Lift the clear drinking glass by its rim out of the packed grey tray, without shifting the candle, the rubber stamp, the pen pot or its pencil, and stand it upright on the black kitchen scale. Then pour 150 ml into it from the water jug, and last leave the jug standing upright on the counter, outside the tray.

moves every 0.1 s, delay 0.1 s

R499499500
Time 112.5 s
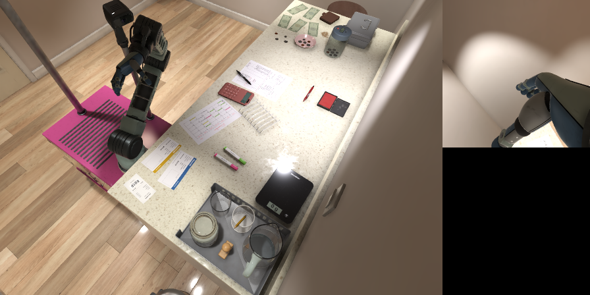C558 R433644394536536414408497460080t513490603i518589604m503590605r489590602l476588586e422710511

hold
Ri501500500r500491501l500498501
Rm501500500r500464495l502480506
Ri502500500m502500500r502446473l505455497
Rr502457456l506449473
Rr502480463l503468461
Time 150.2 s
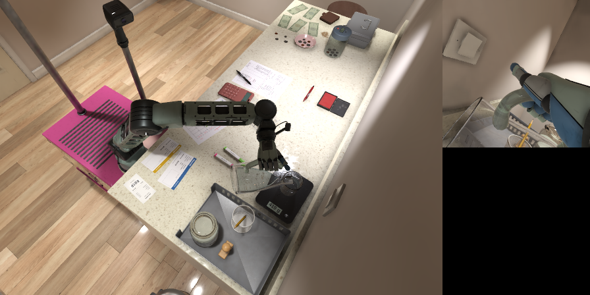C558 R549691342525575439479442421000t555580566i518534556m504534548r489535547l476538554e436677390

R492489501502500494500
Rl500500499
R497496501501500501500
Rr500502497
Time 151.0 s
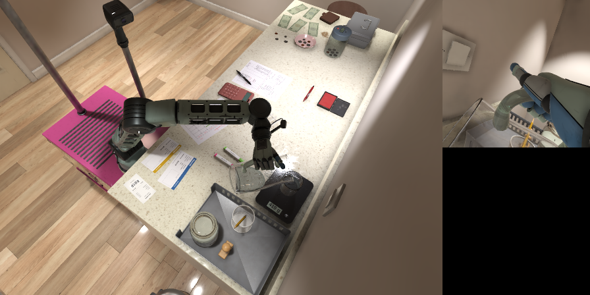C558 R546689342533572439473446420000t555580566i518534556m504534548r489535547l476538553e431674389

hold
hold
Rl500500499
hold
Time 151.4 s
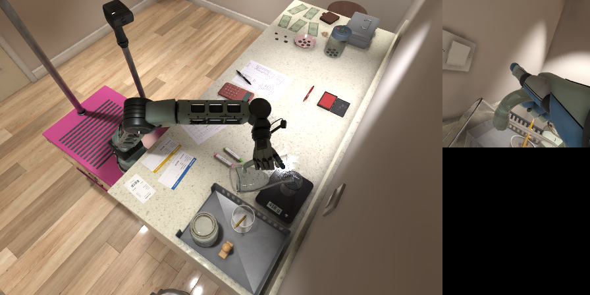C558 R546689342533572439473446420000t555580566i518534556m504534548r489535547l476538553e431674389

hold
hold
Rl500500499
hold
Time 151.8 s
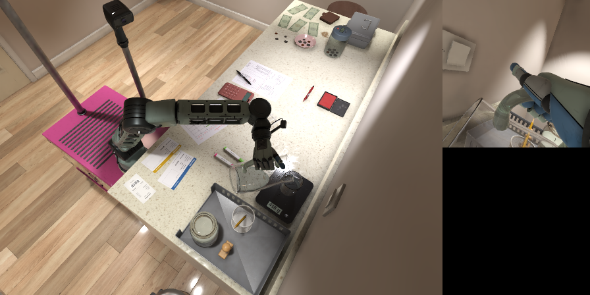C558 R546689342533572439473446420000t555580566i518534556m504534548r489535547l476538553e431674389

hold
hold
R500492507501500499500
R502488513501500496500
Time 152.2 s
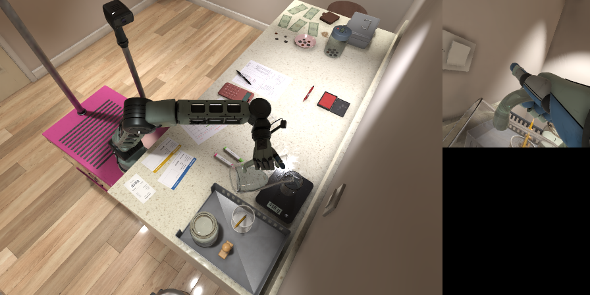C558 R547689342534572439473446420000t555580566i518534556m504534548r489535547l476537553e431674389

R503486518501500492500
R503486521502499489500
R503488523502498487500r500502497l500500499
R502491522502497485500
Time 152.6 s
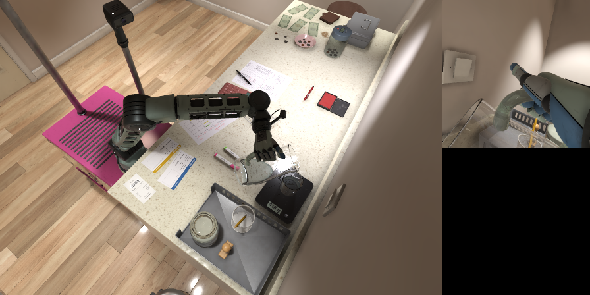C558 R549684351547565441464453420000t556580566i518534556m504534548r489535546l476537552e430673393

R502494520503495485500
R501495519503495485500
R500496518503495484500l500500499
R501498518503495484500
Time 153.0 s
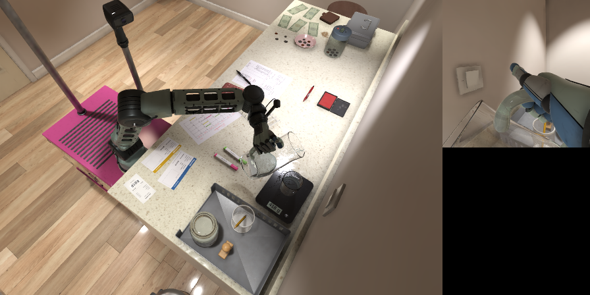C558 R551683359566552446460464416000t555580566i518533556m504534547r489535546l476537552e425670395

R500499517504495484500
R501501515504494484500r500502497l500500499
R501501515504494484500
R502501515505494485500
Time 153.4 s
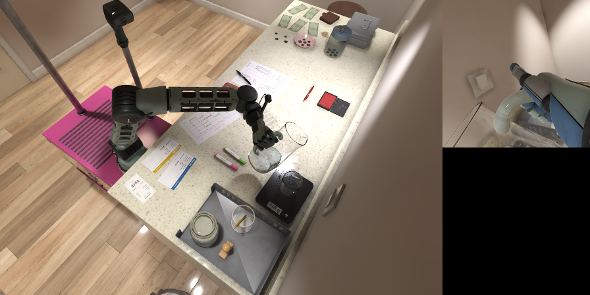C558 R553684366582535454459478411000t555580567i518533557m504534547r489535545l476537551e421668397

R503502515506494485500
R503504515506494484500l500500499e497499497
R505505516506493484500
R507506516506492484500
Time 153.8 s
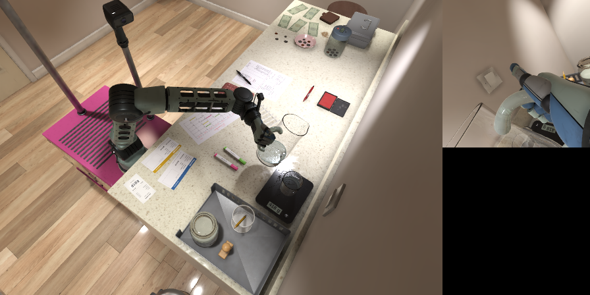C558 R556686373592517464465494407000t555580567i518533557m504534547r489535545l476537551e419667396

R510507518507492485500
R513508520507492486500
R519508526506491490500l500500499
R525508530504490494500
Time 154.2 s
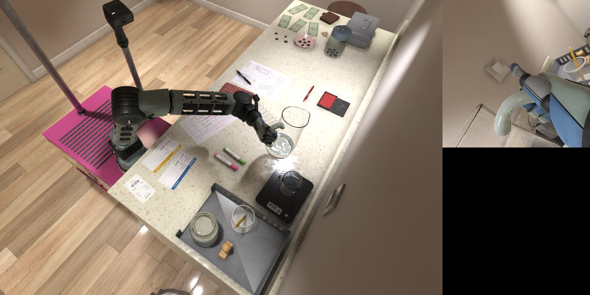C558 R562690382597501477477507403000t555580567i518533557m504534548r489535545l476537551e423669395

R524511528502492497500
R518515523502495499500
R510517514
R503517506501499499500
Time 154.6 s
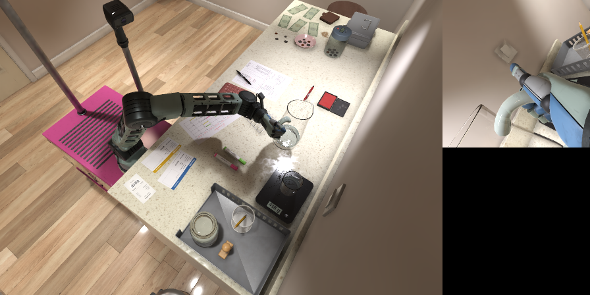C558 R571697392599500485485508401000t555580567i518533557m504534547r489535545l476537550e432673394

R499513501i501502495
R498509500e504504494
R499503500503500499500
R499499500
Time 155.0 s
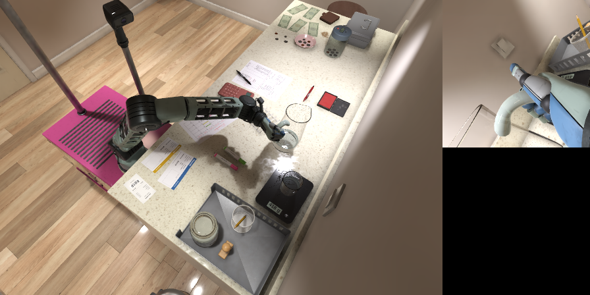C558 R571703392599499485485507401000t555580567i518532557m504534547r489535545l476537550e434675393

Ri501502495
hold
R498498501
R497502500502500497500
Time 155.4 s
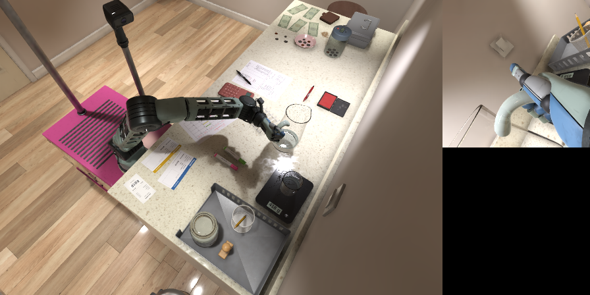C558 R571703392599499485485508401000t555580567i518532557m504534547r489535545l476537550e434675392

R495507499503500496500
R494511499503500496500
R494511499503500496500
R497508499
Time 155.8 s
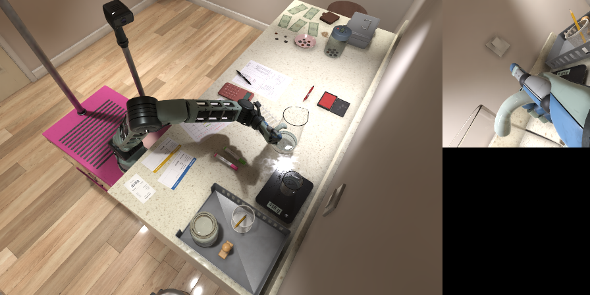C558 R569708392599495485486510401000t555580567i518532557m504534547r489535545l476537550e434675391

R499504500
R499502501
R499501501
hold
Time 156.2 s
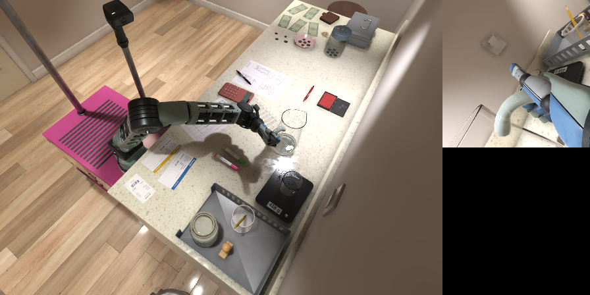C558 R569711391599494485486511402000t555580567i518532557m504534547r489535545l476537550e435676391

hold
R499500501500500499500i501501496m501502497
Ri501504505m501501508r501500508l500499504
Ri501515520m500510530r501507529l499506517
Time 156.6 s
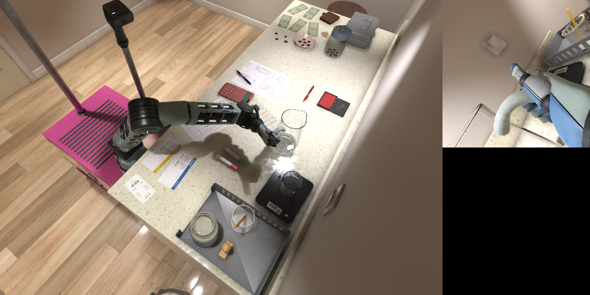C558 R569711392599494486486509401000t555580567i518533558m504534549r490534547l476537551e435676391

Ri501531529m500534544r500526541l497517524
Ri501531524m501536535r498531533l497518519
Rt499501500i501521511m501525516r498525516
Ri500510502m499512503l499507503
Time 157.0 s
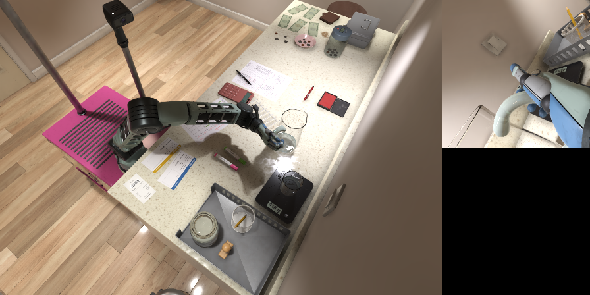C558 R568711392599494486486511402000t555580567i519564588m505566592r489562588l474554575e435676391

Ri500503500r500504501
R499500500t499500500
R492501498l500501500
R484502497
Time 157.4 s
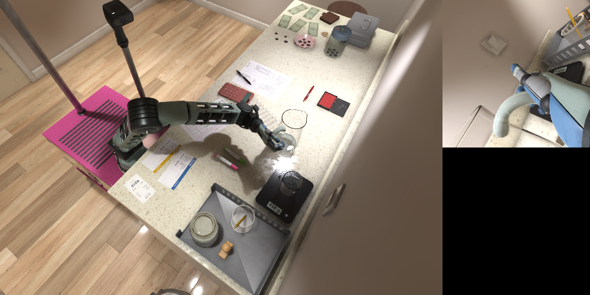C558 R567711391599494486486511402000t553581567i519567588m504570593r489565589l473557577e434675391

R473502499
R465501501t501500500
R461496504
R460491505
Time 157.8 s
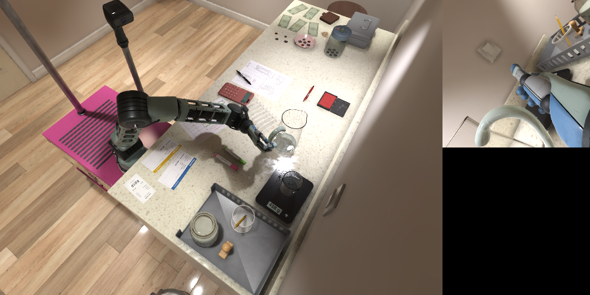C558 R556712391599493486486511402000t554580567i519567588m504570593r489565589l473557576e426671393

R463484507e460481523
R466478508e459483528
R468475507
R469473507
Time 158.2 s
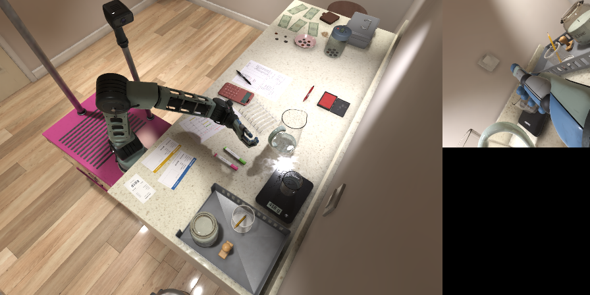C558 R540704394599493486486511402000t554581567i519567588m504570593r489565589l473557576e409662404

R472475507
R476479506
R481484504
R486488503
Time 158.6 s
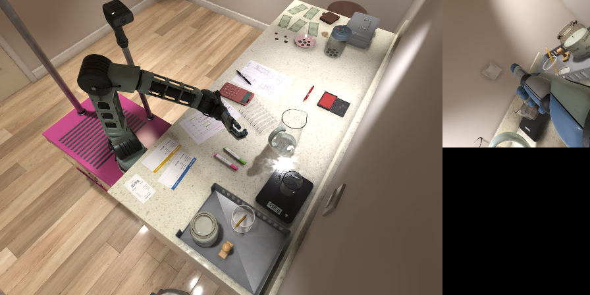C558 R528694396599493486486511402000t554581567i519567588m504570593r489565589l473557576e389658425

R493493502
hold
R499499501
hold
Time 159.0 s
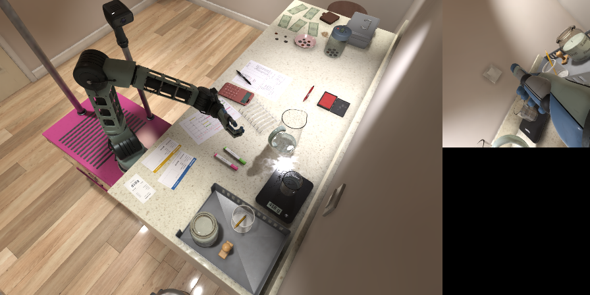C558 R526693397599493485486511402000t554581567i519567588m504570593r489565589l473557576e387658428

hold
hold
hold
hold
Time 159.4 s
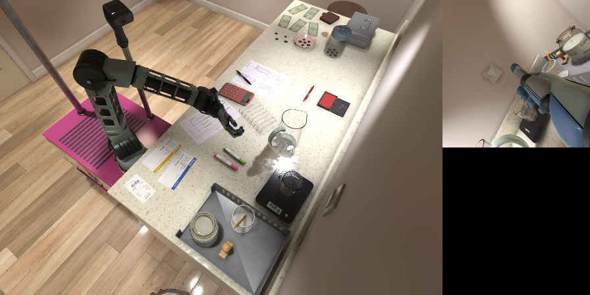C558 R526693397599493485486511402000t554581567i519567588m504570593r489565589l473557576e387658428

hold
hold
hold
hold
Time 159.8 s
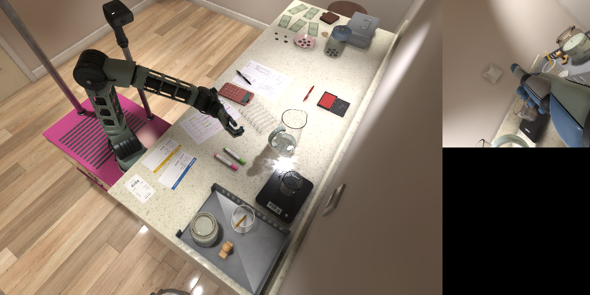C558 R526693397599493485486511402000t554581567i519567588m504570593r489565589l473557576e387658428

hold
hold
hold
hold
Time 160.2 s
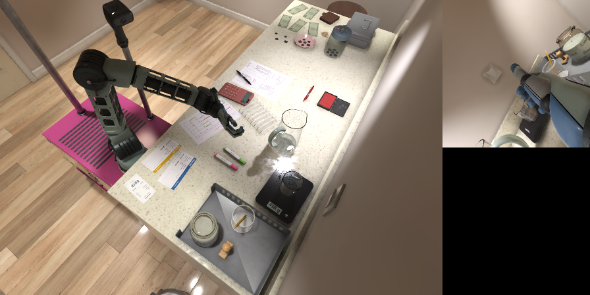C558 R526693397599493485486511402000t554581567i519567588m504570593r489565589l473557576e387658428

done
